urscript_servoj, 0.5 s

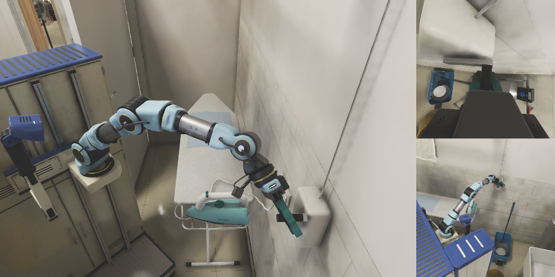R joints 77 45 5 50 -31 41 -26, 310 -967 1263, -9 -76 -65, -52 -52 68, 20. Torso joints 741. Camera -132 -1097 1846, 58 56 -59, 69 -72 -1
servoj([1.3514, 0.7917, 0.0874, 0.8742, -0.5383, 0.7088, -0.4558])
rq_move(191)
set_torso([0.741])

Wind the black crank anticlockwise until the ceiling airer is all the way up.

servoj([1.1275, 0.6241, -0.0470, 1.2091, -0.6491, 0.6275, -0.1681])
rq_move(254)
